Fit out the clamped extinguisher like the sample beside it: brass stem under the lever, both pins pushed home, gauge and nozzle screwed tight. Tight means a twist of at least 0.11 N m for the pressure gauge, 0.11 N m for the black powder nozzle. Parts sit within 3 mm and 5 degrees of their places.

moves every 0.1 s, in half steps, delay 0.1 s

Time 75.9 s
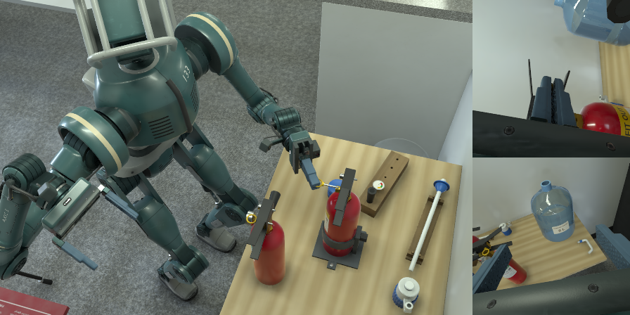C553 R422711361577544454447502415110e342750375 L524752414527500404500600500003e493799523

L514500497
hold
hold
hold
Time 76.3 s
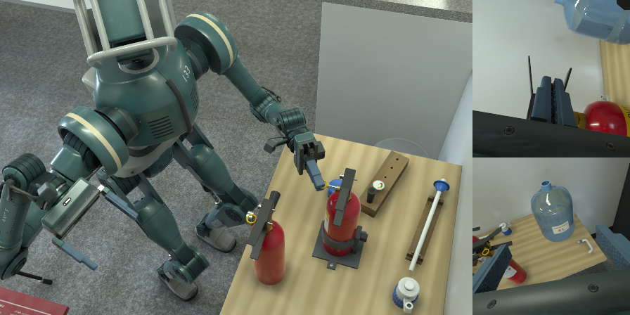C553 R422711361577544454447502415110e342750375 L526752413526500403500600500003e494798523

L518502495
L531502489
L536502488
L534502488e514492490
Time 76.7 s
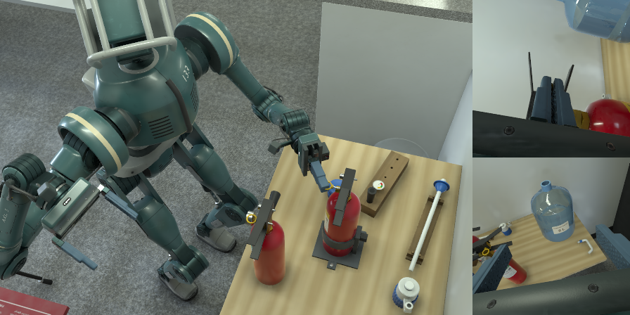C553 R422711361577544454447502415110e342750375 L531752412526500403500600500003e497797522

L527502491
L520500494
L514502497
hold
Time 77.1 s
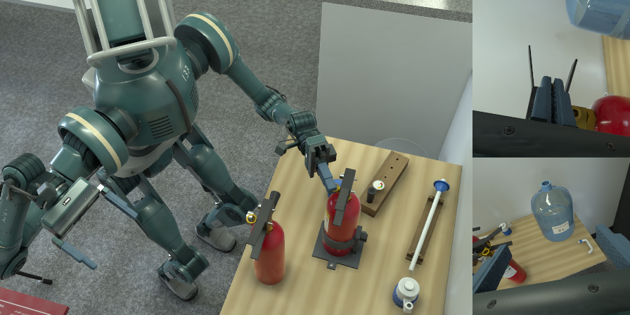C553 R422711361577544454447502415110e342750375 L532752411526500403500600500003e498796522

hold
L508502498
L503500499500498500511
L502500501
hold
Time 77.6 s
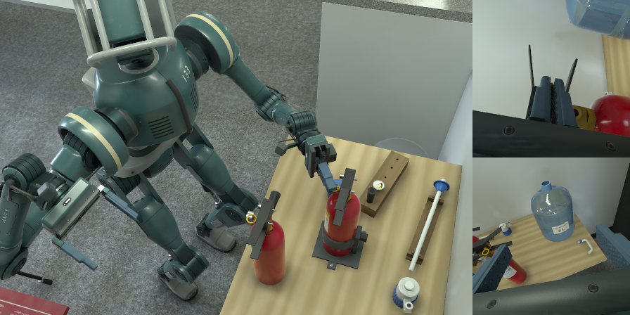C553 R422711361577544454447502415110e342750375 L533752411526500404500600500014e498796522

hold
L497502505500500500532
L489502536
L484502566501500503500
